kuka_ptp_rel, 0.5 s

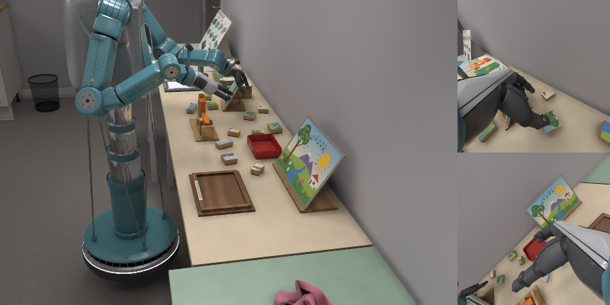R joints -18 25 24 137 52 -66 80, 385 -275 302, 44 82 -37, 71 -56 -41, 96, tips 15 -12 123, 21 106 124, 4 106 125. L joints 30 5 -44 81 -23 -85 120, 556 124 141, 49 -19 -85, -38 -93 0, 42, tips 15 -8 124, 15 -86 125, 6 -44 74. Torso joints 443. Base. Camera 233 -1798 842, 12 88 -47, 99 -12 3

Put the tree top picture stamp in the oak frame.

R: PTP_REL {A1 -0.07, A2 -0.06, A3 -0.03, A4 -0.07, A5 -0.02, A6 0.10, A7 -0.11}
L: PTP_REL {A1 -0.06, A2 -3.30, A3 -2.27, A4 -16.12, A5 -3.38, A6 10.64, A7 8.52}
L: GRIP(41.4)
